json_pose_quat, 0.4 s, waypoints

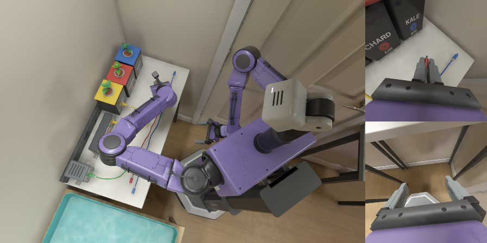R 264 27 818, 47 48 -74, 72 -70 0, 94. L 573 105 930, 70 -15 -70, -21 -98 0, 11. Base. Camera 70 362 1967, 24 -24 -94, -52 -85 8
{"right": {"position": [0.264, 0.027, 0.818], "rotation": [0.142, -0.859, -0.364, -0.331], "gripper": 0.094}, "left": {"position": [0.573, 0.105, 0.930], "rotation": [0.043, 0.916, -0.095, 0.388], "gripper": 0.011}, "base": [0.000, 0.000, 0.000]}

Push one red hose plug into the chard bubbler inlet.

{"left": {"position": [0.582, 0.139, 0.935], "rotation": [-0.061, 0.908, 0.148, 0.387], "gripper": 0.000}}
